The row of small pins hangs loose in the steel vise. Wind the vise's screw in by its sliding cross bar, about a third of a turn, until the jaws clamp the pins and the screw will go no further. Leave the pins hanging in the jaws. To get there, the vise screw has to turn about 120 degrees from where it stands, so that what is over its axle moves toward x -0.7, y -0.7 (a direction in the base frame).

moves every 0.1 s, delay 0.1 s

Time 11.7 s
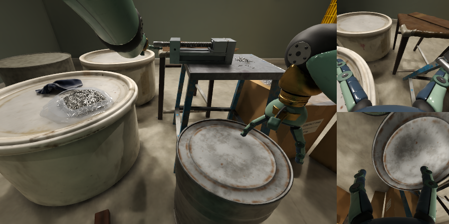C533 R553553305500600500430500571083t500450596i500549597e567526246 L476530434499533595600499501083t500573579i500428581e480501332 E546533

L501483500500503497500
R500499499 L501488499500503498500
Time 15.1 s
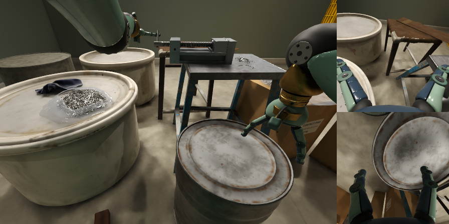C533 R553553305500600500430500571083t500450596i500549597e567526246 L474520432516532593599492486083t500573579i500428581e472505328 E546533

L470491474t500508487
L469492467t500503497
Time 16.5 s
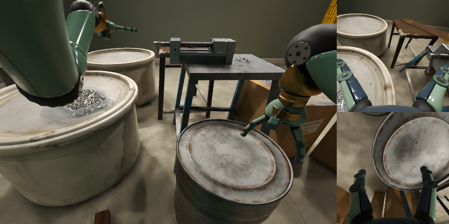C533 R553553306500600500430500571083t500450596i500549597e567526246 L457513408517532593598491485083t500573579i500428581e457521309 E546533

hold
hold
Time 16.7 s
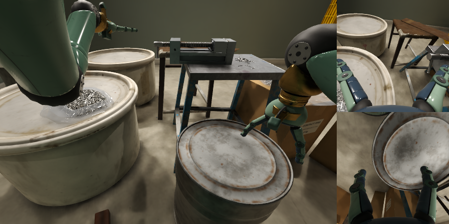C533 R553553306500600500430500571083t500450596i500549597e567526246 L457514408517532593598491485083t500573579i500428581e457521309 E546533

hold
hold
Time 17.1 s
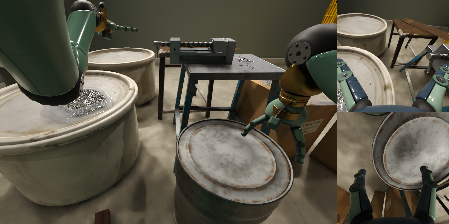C533 R553553306500600500430500571083t500450596i500549597e567526246 L457513408517532593598491485083t500573579i500428581e457521309 E546533

hold
hold
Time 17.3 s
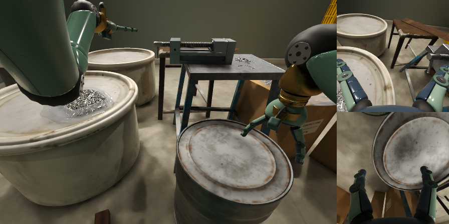C533 R553553306500600500430500571083t500450596i500549597e567526246 L457513408517532593598491485083t500573579i500428581e457521309 E546533

done
